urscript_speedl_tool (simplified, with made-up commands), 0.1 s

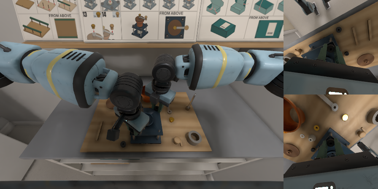R 69 379 282, 0 100 0, 78 0 -62, 23. L -34 379 178, 0 100 0, -78 0 63, 24. Base. Head 0 46. Camera 1351, 0 72 70, 100 0 0

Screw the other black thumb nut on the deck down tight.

right: speedl(in_tool([0.002, 0.004, 0.001, 0.00, 0.00, 2.22]), a=5)
right: rq_move(212)
left: speedl(in_tool([0.000, 0.000, 0.000, 0.01, 0.00, 2.24]), a=5)
left: rq_move(211)
set_base([0.000, 0.000, 0.00])
set_head([0.00, 0.00])
